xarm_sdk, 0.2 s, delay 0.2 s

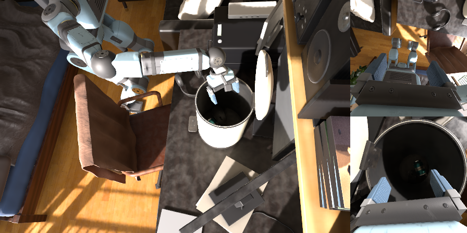R 796 -561 370, 27 -41 -87, -85 -53 -1, 94. L 511 0 649, 0 0 -100, 0 -100 0, 94. Camera 754 -1020 1237, -16 37 -92, 99 11 -13
right.set_servo_cartesian([796.4, -560.5, 369.8, -179.5, -29.5, -58.1])
right.set_gripper_position(845)
left.set_servo_cartesian([511.0, -0.5, 649.3, -180.0, 0.0, 0.0])
left.set_gripper_position(850)

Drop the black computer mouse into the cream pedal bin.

right.set_servo_cartesian([833.7, -511.4, 405.9, -177.6, -43.3, -54.0])
right.set_gripper_position(850)
left.set_servo_cartesian([511.0, 0.0, 649.4, -180.0, 0.0, 0.0])
